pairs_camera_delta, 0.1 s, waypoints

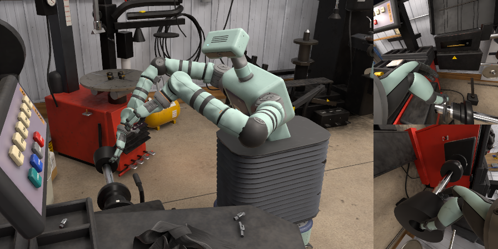R -344 141 1596, -64 72 29, 22 52 -83, 63, tips 14 4 105, 18 80 105, 4 80 105. L -177 0 1167, -50 64 59, 57 -27 78, 46, tips 13 -10 105, 18 -68 105, 4 -68 106. Camera 1403, 1 -91 -41

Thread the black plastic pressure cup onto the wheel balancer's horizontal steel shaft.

R: position x=+2 y=+0 z=-4 rotation rx=+0.7 ry=-0.1 rz=-0.3 grip=-14 thumb thumb_x=+1 thumb_y=+43 thumb_z=-11 index index_x=+0 index_y=-28 index_z=-2 middle middle_x=+0 middle_y=-17 middle_z=-2 | L: position x=+0 y=-1 z=+0 grip=+1 thumb thumb_x=+0 thumb_y=+0 thumb_z=+0 index index_x=+0 index_y=+0 index_z=+0 middle middle_x=+0 middle_y=+0 middle_z=+0
